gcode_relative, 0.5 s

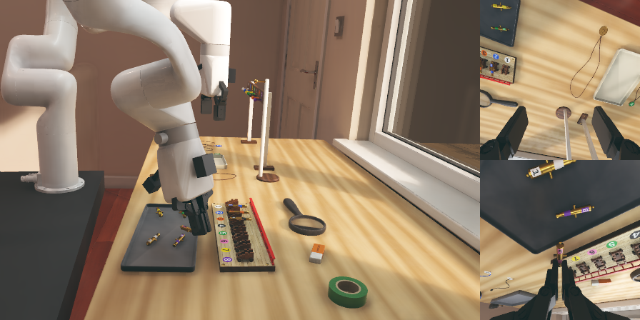R 387 -116 74, 24 -24 -94, 68 73 -1, 5. L 467 274 211, 0 0 -100, -21 98 0, 89. Camera 293 -813 392, 22 94 -27, 98 -21 5

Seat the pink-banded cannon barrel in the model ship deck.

T1 G91 G1 X77.2 Y18.0 Z-2.8 A-0.2 B0.0 C20.6 S0.0
T2 G91 G1 X0.0 Y0.1 Z0.0
